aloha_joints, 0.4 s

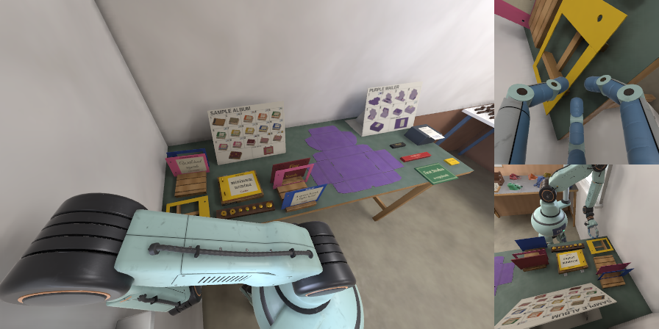R joints -54 51 133 -106 64 7, 355 180 34, 77 -33 -54, -50 21 -84, 24, tips 0 -20 147, 17 10 147, -17 10 146. Torso joints 302. Base. Head -43 50. Camera 27 157 731, 47 -45 -76, -69 -73 0
[-0.940, 0.888, 2.330, -1.858, 1.118, 0.127, 0.17, 0.000, -0.020, 0.147, 0.017, 0.010, 0.147, -0.017, 0.010, 0.146, 0.302, 0.000, 0.000, 0.000, -0.757, 0.865]

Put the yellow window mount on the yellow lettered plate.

[-0.972, 0.816, 2.363, -1.806, 1.105, 0.083, 0.17, 0.000, -0.020, 0.147, 0.017, 0.010, 0.147, -0.018, 0.010, 0.147, 0.302, 0.000, 0.000, 0.000, -0.755, 0.865]
